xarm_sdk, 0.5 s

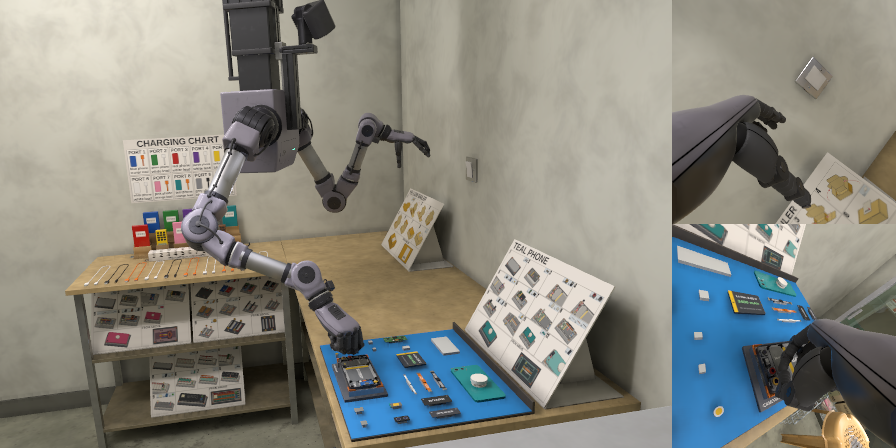R 338 -516 50, 0 0 -100, 89 -45 0, 0, tips 15 39 109, 21 50 110, 5 44 71, -11 40 63, -27 38 57. L 480 345 444, 35 24 -91, -93 1 -35, 96, tips 15 12 123, 26 -105 124, 5 -106 125, -16 -106 122, -40 -102 103. Base. Camera 554 -1721 665, -18 96 -22, 98 17 -5
right.set_servo_cartesian([337.6, -516.4, 50.4, -179.9, -0.1, 63.4])
right.set_gripper_position(0)
right.move_thumb(15.2, 39.5, 108.6)
right.move_index(21.1, 50.3, 109.7)
right.move_middle(5.0, 43.5, 71.2)
right.move_ring(-11.4, 39.9, 62.8)
right.move_little(-27.1, 37.6, 57.3)
left.set_servo_cartesian([480.1, 345.1, 444.3, -158.6, 13.2, -85.7])
left.set_gripper_position(850)
left.move_thumb(15.0, 12.0, 123.1)
left.move_index(25.9, -105.4, 124.4)
left.move_middle(5.0, -106.2, 125.3)
left.move_ring(-16.1, -106.3, 121.7)
left.move_little(-39.7, -102.0, 103.2)
base.move(0.0, 0.0, 0.0)

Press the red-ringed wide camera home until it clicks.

right.set_servo_cartesian([341.1, -508.2, 39.2, -179.9, -0.1, 63.4])
right.move_thumb(15.7, 40.8, 108.2)
right.move_index(21.2, 48.7, 108.9)
right.move_middle(5.0, 43.5, 71.4)
right.move_ring(-11.3, 39.9, 62.7)
right.move_little(-27.0, 37.6, 57.3)
left.set_servo_cartesian([480.1, 345.3, 444.3, -158.7, 13.2, -85.7])
left.move_thumb(15.0, 11.9, 123.1)
